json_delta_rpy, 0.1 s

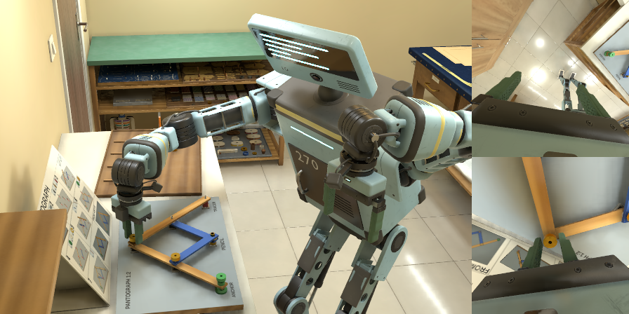R 630 -195 71, 0 0 -100, -25 97 0, 33. L 452 418 389, 0 0 -100, 0 -100 0, 110. Base. Camera 1245 1063 1067, -54 -70 -47, -79 61 1

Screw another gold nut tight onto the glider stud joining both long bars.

{"right": {"position": {"x": -0.2, "y": -0.4, "z": -0.4}, "rotation": {"roll": 0.1, "pitch": 0.0, "yaw": 0.2}, "grip": 0.14}}
